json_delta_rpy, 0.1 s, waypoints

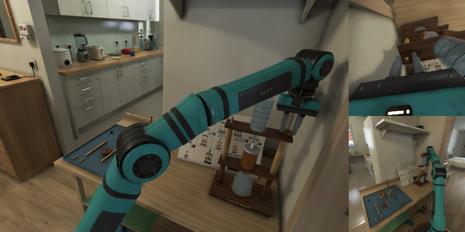R 349 -740 361, 0 0 -100, 40 92 0, 27. Base. Camera -217 -338 676, 90 -1 -44, 1 -100 4

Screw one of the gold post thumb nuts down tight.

{"arm": {"position": {"x": -0.2, "y": 0.4, "z": 0.6}, "rotation": {"roll": 0.1, "pitch": 0.1, "yaw": -1.4}, "grip": 0.17}, "base": {"forward": -0.2, "left": 0.4, "turn_left": 0.0}}
